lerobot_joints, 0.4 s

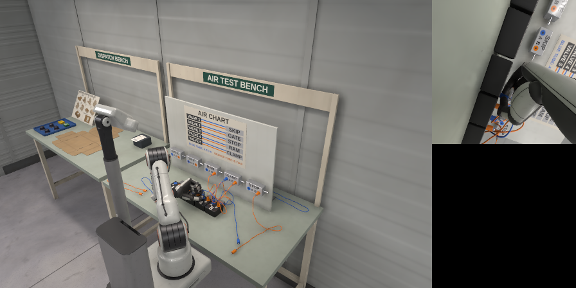R joints -58 43 114 -125 88 54, 559 276 913, 55 -79 -29, 83 56 6, 0, tips 23 51 154, 26 79 157, 9 64 88, -15 61 79, -32 59 72. Torso joints 547. Base. Camera -537 -763 2063, 67 57 -46, 64 -77 -2
{"j1.pos": -57.7, "j2.pos": 43.4, "j3.pos": 113.6, "j4.pos": -125.1, "j5.pos": 87.8, "j6.pos": 54.3, "grip.pos": 0, "thumb_x.pos": 22.9, "thumb_y.pos": 51.2, "thumb_z.pos": 154.2, "index_x.pos": 25.9, "index_y.pos": 78.6, "index_z.pos": 156.9, "middle_x.pos": 9.0, "middle_y.pos": 64.2, "middle_z.pos": 88.5, "ring_x.pos": -14.8, "ring_y.pos": 61.2, "ring_z.pos": 78.9, "little_x.pos": -31.8, "little_y.pos": 59.5, "little_z.pos": 71.9, "t1.pos": 547.4, "forward.pos": 0.0, "left.pos": 0.0, "turn_left.pos": 0.0}

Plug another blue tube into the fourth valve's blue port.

{"j1.pos": -57.1, "j2.pos": 42.9, "j3.pos": 114.1, "j4.pos": -124.0, "j5.pos": 85.1, "j6.pos": 56.4, "grip.pos": 0, "thumb_x.pos": 28.9, "thumb_y.pos": 72.2, "thumb_z.pos": 143.2, "index_x.pos": 30.0, "index_y.pos": 59.6, "index_z.pos": 144.8, "middle_x.pos": 9.0, "middle_y.pos": 64.5, "middle_z.pos": 89.2, "ring_x.pos": -14.2, "ring_y.pos": 61.2, "ring_z.pos": 78.2, "little_x.pos": -31.0, "little_y.pos": 59.5, "little_z.pos": 71.9, "t1.pos": 547.3, "forward.pos": 0.1, "left.pos": 0.1, "turn_left.pos": 0.0}
